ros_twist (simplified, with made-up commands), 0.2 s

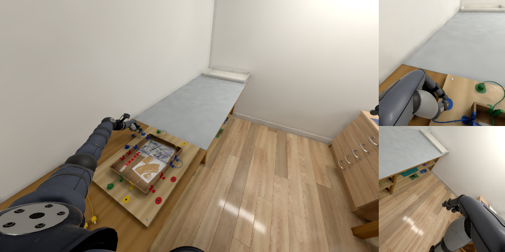R 460 -309 1279, 0 0 -100, 100 0 0, 96, tips 15 -12 123, 21 106 124, 4 106 125, -13 107 122, -28 104 102. L 630 568 848, 22 -49 -84, -90 -44 2, 0, tips 14 -37 124, 18 -51 126, 6 -43 73, -10 -40 65, -21 -39 59. Base. Head 20 40. Camera 130 29 1443, 72 26 -64, 34 -94 0

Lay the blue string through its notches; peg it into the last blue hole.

right_twist: {linear: {x: 0.000, y: 0.000, z: 0.000}, angular: {x: 0.00, y: 0.00, z: 0.00}}
right_gripper: {position: 0.096}
right_thumb: {thumb_x: 0.000, thumb_y: 0.000, thumb_z: 0.000}
right_index: {index_x: 0.000, index_y: 0.000, index_z: 0.000}
right_middle: {middle_x: 0.000, middle_y: 0.000, middle_z: 0.000}
right_ring: {ring_x: 0.000, ring_y: 0.000, ring_z: 0.000}
right_little: {little_x: 0.000, little_y: 0.000, little_z: 0.000}
left_twist: {linear: {x: -0.003, y: 0.023, z: 0.033}, angular: {x: 0.56, y: 0.36, z: -0.04}}
left_gripper: {position: 0.004}
left_thumb: {thumb_x: 0.000, thumb_y: 0.007, thumb_z: 0.002}
left_index: {index_x: -0.006, index_y: -0.014, index_z: -0.002}
left_middle: {middle_x: 0.000, middle_y: 0.000, middle_z: 0.000}
left_ring: {ring_x: 0.000, ring_y: 0.000, ring_z: 0.000}
left_little: {little_x: 0.000, little_y: 0.000, little_z: 0.000}
cmd_vel: {linear: {x: 0.000, y: 0.000}, angular: {z: 0.00}}
head: {pan: 0.00, tilt: 0.00}
